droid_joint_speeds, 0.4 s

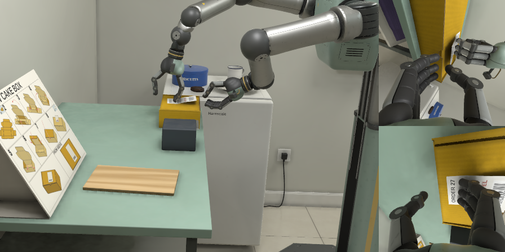R joints 102 2 -124 60 -58 16 -28, 699 -45 98, 22 1 -98, -98 -1 -22, 63, tips 0 -39 145, 23 42 147, 0 42 147, -23 41 147. L joints 79 16 -127 117 27 -84 -83, 531 -41 86, 87 -19 -45, 45 -4 89, 12, tips 0 16 145, 23 -14 147, 0 -14 146, -23 -14 146. Torso joints 802. Base. Camera 588 1847 559, 1 -95 -30, -100 -2 4

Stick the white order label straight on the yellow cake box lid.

[0.00, 0.00, 0.00, 0.00, 0.00, 0.00, 0.00, 0.52, 0.000, 0.000, 0.000, 0.000, -0.005, -0.001, 0.000, -0.005, 0.001, 0.000, -0.005, -0.001, 0.00, -0.16, -0.24, -0.25, 0.10, 0.12, 0.24, 0.90, 0.000, 0.000, 0.000, 0.000, 0.000, 0.000, 0.000, 0.000, 0.000, 0.000, 0.000, 0.000, 0.000, 0.000, 0.000, 0.000]
